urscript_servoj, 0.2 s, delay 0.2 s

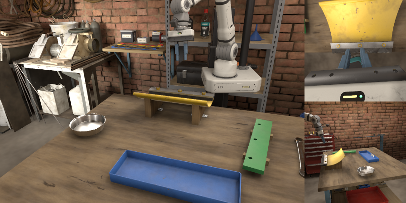R joints 37 15 93 12 61 153, 518 -300 252, 26 2 -97, -25 -96 -9, 25. Torso joints 421. Base. Camera 1567 -335 529, -90 -9 -43, -8 100 -4
servoj([0.6522, 0.2634, 1.6264, 0.2028, 1.0643, 2.6753])
rq_move(198)
set_torso([0.421])
set_base([0.000, 0.000, 0.0000])

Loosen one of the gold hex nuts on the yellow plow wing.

servoj([0.5903, 0.3971, 1.5852, 0.0093, 1.1458, 2.8550])
